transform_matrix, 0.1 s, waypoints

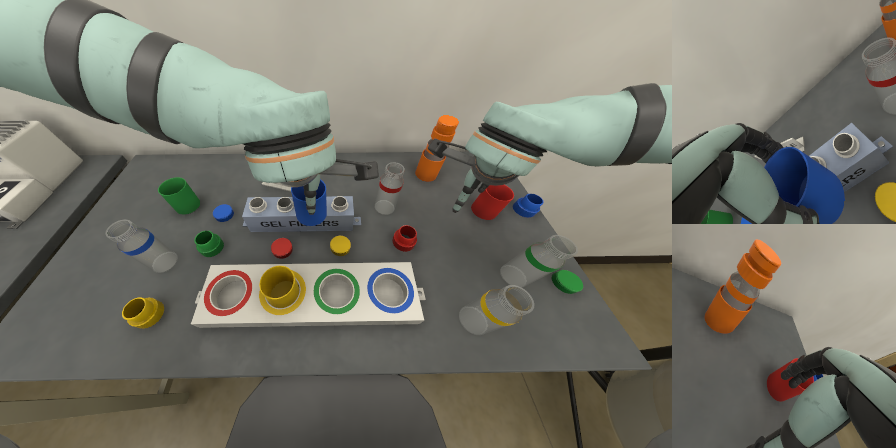R 482 -266 108, -1 1 -100, 68 -73 -1, 73, tips 13 -4 104, 18 82 105, 3 82 105. L 446 46 153, 0 0 -100, -98 -18 0, 53, tips 13 -6 104, 18 -72 105, 3 -72 105. Base. Head 0 43. Camera 174 -1 439, 58 0 -81, 0 -100 0
right matrix: 0.729 0.684 -0.009 0.482 0.684 -0.729 0.007 -0.266 -0.002 -0.011 -1.000 0.108; gripper: 0.073; thumb: 0.013 -0.004 0.104; index: 0.018 0.082 0.105; middle: 0.003 0.082 0.105
left matrix: 0.180 -0.984 0.002 0.446 -0.984 -0.180 0.004 0.046 -0.003 -0.003 -1.000 0.153; gripper: 0.053; thumb: 0.013 -0.006 0.104; index: 0.018 -0.072 0.105; middle: 0.003 -0.072 0.105
base: 0.000 0.000 0.000
head: 0.000 0.751

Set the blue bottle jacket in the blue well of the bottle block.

right matrix: 0.676 0.737 0.000 0.514 0.737 -0.676 0.004 -0.336 0.003 -0.003 -1.000 0.107; thumb: 0.013 -0.003 0.104; middle: 0.004 0.082 0.105
left matrix: 0.041 -0.999 -0.001 0.396 -0.999 -0.041 0.004 -0.012 -0.004 0.000 -1.000 0.153; gripper: 0.038; thumb: 0.014 -0.027 0.102; index: 0.017 -0.057 0.104; middle: 0.004 -0.065 0.104
head: 0.005 0.749
